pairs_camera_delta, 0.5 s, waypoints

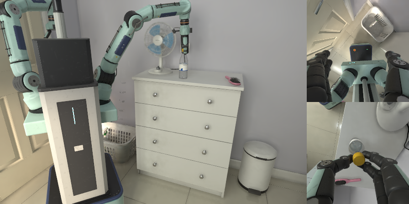R 227 -364 1396, 9 90 43, 11 -44 89, 10, tips 0 -20 176, 15 20 177, -15 5 176. L -733 -429 1494, 0 94 35, 92 -14 37, 152, tips 0 92 177, 15 -91 178, -15 -91 178. Camera 1298, 0 -94 -35

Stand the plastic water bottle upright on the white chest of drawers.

R: position x=+0 y=+3 z=+1 rotation rx=+0.0 ry=+0.0 rz=+0.0 grip=+3 thumb thumb_x=+0 thumb_y=-1 thumb_z=+0 index index_x=+0 index_y=+1 index_z=+0 middle middle_x=+0 middle_y=+3 middle_z=+1 | L: position x=+0 y=+0 z=+0
